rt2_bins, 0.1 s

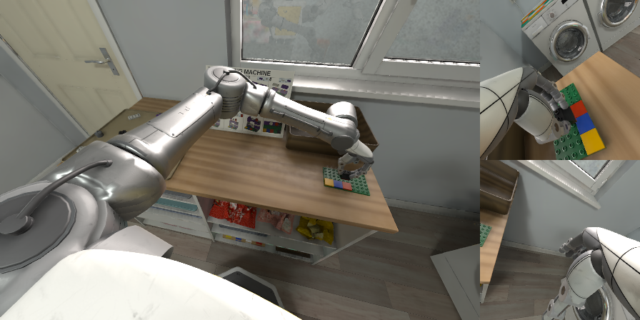R 464 -471 247, 0 0 -100, 97 -26 0, 104, tips 9 -10 133, 25 112 135, 7 113 135, -11 113 131. L 614 -184 62, -1 0 -100, -20 98 0, 22, tips 16 -32 133, 26 -68 135, 7 -73 136, -11 -46 60. Base. Head 24 48. Camera 127 29 534, 61 27 -74, 41 -91 0

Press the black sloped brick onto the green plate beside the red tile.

0 128 128 128 128 128 128 0 128 128 128 128 128 128 128 128 128 128 128 128 127 113 127 128 128 126 236 128 128 128 128 128 128 128 128 128 128 128 128 128 128 128 128 128
